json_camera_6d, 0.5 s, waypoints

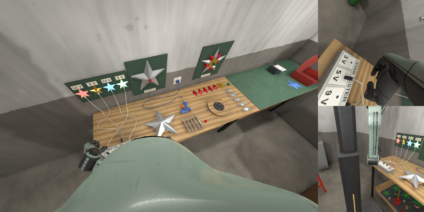R -406 286 754, 20 3 98, -98 -2 20, 10, tips 22 36 129, 23 77 130, 8 52 90, -13 48 80. Base. Camera 916, 0 -56 -83
{"arm": {"position": [-0.406, 0.286, 0.754], "rotation": [-0.023, 0.999, -0.022, -0.980, -0.018, 0.200], "gripper": 0.010, "thumb": [0.022, 0.036, 0.129], "index": [0.023, 0.077, 0.130], "middle": [0.008, 0.052, 0.090], "ring": [-0.013, 0.048, 0.080]}, "base": [0.000, 0.000, 0.000]}

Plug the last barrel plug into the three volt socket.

{"arm": {"position": [-0.361, 0.247, 0.792], "rotation": [0.130, 0.842, -0.523, -0.985, 0.170, 0.030], "gripper": 0.010, "thumb": [0.022, 0.036, 0.129], "index": [0.023, 0.077, 0.130], "middle": [0.008, 0.053, 0.090], "ring": [-0.013, 0.048, 0.080]}, "base": [0.000, 0.000, 0.000]}
